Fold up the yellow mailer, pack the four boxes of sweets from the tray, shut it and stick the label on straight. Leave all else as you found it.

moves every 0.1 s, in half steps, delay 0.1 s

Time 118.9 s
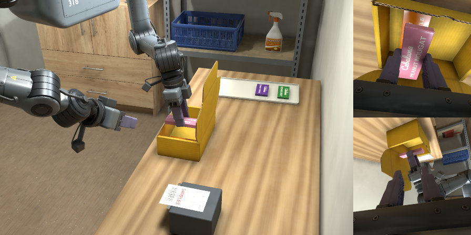C531 R465639481546558567417501556033e368563417 L502670529520598494529500596039e465632617

hold
L510514497
L517532493
L513548495
L506560499
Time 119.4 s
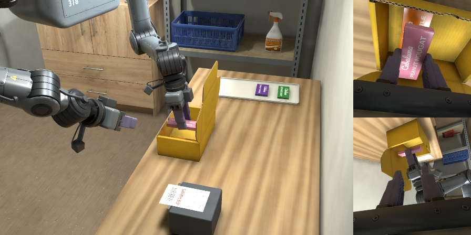C531 R465639481546558567417501556033e368563417 L503673528520598494529500596039e466632616

L501560502
L498552501
L499536498
L500524500500500500515
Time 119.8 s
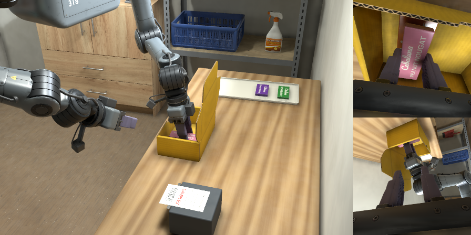C531 R465639481546558567417501556033e368563417 L504687528520598494529500596039e471632618

L500512500
hold
hold
hold
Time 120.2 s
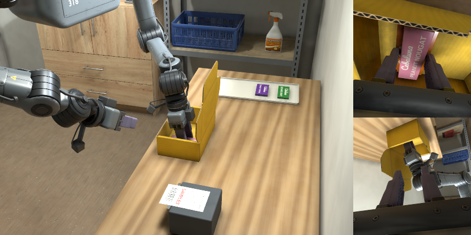C531 R465639481546558567417501556033e368563417 L505690528520598494529500596054e473631618

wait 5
L498500501
hold
L498500501
hold
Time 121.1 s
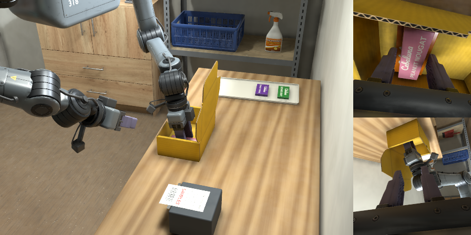C531 R465639481546558567417501556033e368563417 L504690528520598494529500596054e472631619

hold
L497470499
L494440501
L492430502
L497436511500496500504e472504495
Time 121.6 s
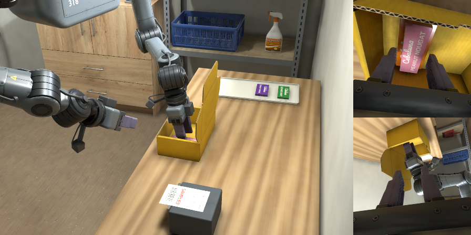C531 R465639481546558567417501556033e368563417 L504683528520598494529500596054e470632618

L512456555502482499500e470496528
L529476605505468497507e472484566
L536486631507460496500e469476579
L537486633507458496511
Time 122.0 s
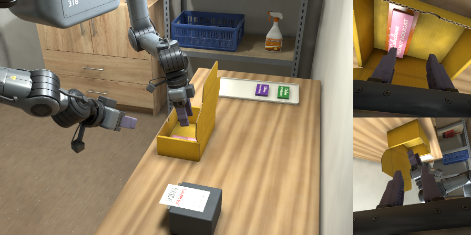C531 R465639480546558567417501556033e368563417 L506673540521598498517499599054e463631625

L537486628504458495500
L537486628504460495504
L535486629507460496500
L539488627507458496503
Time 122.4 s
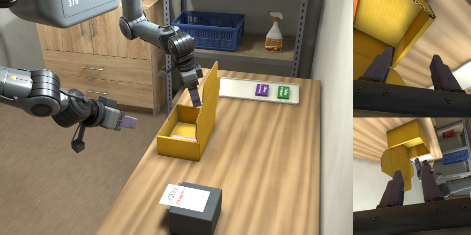C531 R465639480546558567417501556033e368563417 L513670565523597507489495599069e453624640

L551488620505454497500
L567492609503450496500e471514464
L591498585501448497500e515532441
L610502562498448497500
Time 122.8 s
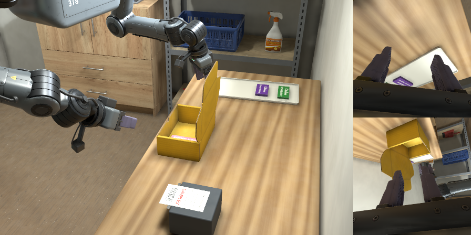C531 R465639481546558567417501556033e368563417 L523667592520596518457492590072e442623638

L625504543495446496500
L626508533495446498500
L628508529495448498500
L630508528494448497500
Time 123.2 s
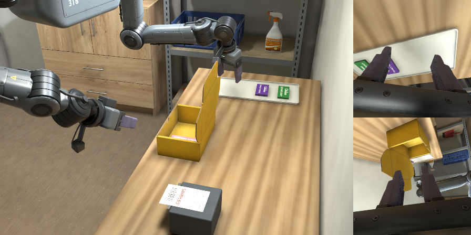C531 R465639481546558567417501556033e368563417 L551668606512597522422496562072e460630625

L630508528494448497500
L619506525494452497500
L574502514496470497500
L527500503
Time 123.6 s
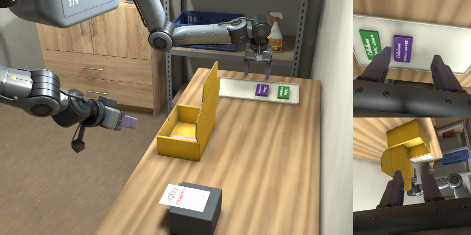C531 R466639481546558567417501556033e368563417 L578670612505598521404499529072e487628617

hold
L501502497499500498500
hold
L501504502500500500497
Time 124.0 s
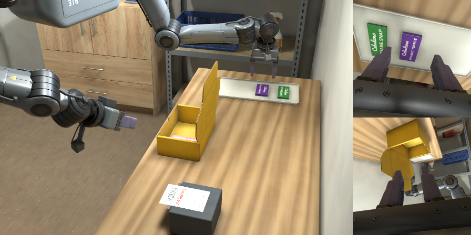C531 R465639481546558567417501556033e368563417 L581670613505598520403500524072e490627616

L504528520
L511554540500502500500
L512564546
L512562542500502500497
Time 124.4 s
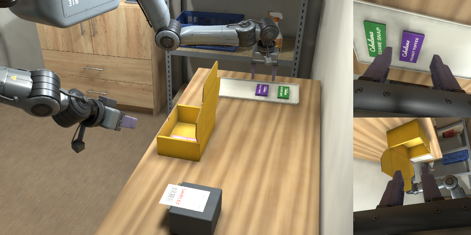C531 R465639480546558567417501556033e368563417 L582674616505598520403500524069e490627615

L509558532
L506550519
L502536508
L501522502
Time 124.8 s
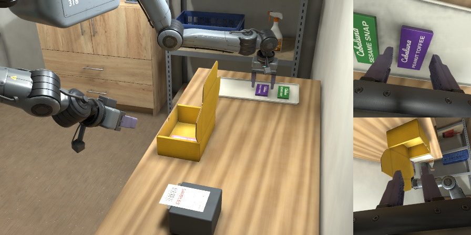C531 R465639481546558567417501556033e368563417 L584689624504598520403499525066e492627614

L500510500
hold
hold
L500500500500500500497
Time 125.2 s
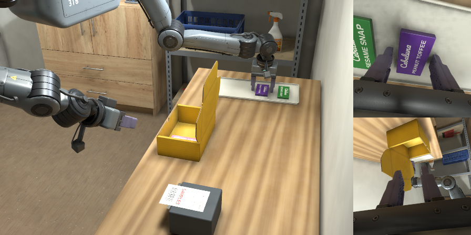C531 R465639481546558567417501556033e368563417 L584692624505598520403500525066e492627613

hold
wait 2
L500500500500500500497
hold
L500500500500500500497
